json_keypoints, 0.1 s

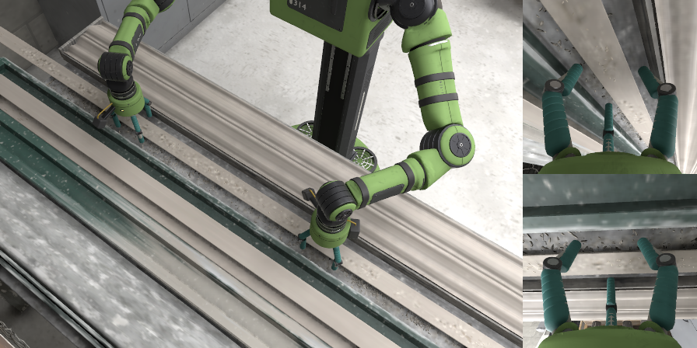R 493 -310 17, 0 0 -100, 50 -87 0, 88. L 493 295 17, 0 0 -100, -100 0 0, 87. Camera 964 476 1123, -42 -32 -85, -60 80 -1
{"right": {"points": [492.2, -310.1, 137.5, 465.7, -263.3, 17.4, 519.6, -356.8, 17.6]}, "left": {"points": [492.2, 295.3, 137.0, 438.9, 295.1, 16.9, 546.1, 295.1, 17.2]}}

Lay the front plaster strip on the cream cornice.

{"right": {"points": [491.2, -310.4, 132.0, 464.7, -263.6, 11.9, 518.6, -357.1, 12.0]}, "left": {"points": [492.2, 295.3, 131.5, 439.0, 295.3, 11.3, 546.1, 294.8, 11.6]}}
